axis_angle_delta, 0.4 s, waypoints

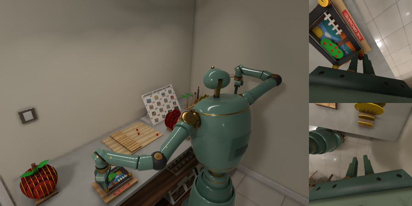R 315 -512 289, 0 0 -100, 61 -79 0, 18. L 116 764 102, 0 0 -100, -84 54 0, 15. Base. Camera -654 886 952, 78 -45 -44, -51 -86 -2

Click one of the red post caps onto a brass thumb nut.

right position: 0.0 0.0 0.0
left position: 0.1 0.3 -0.9; rotation: 0.53 -0.55 0.65 0.1; gripper: 0.0
base: 0.0 0.0 0.0
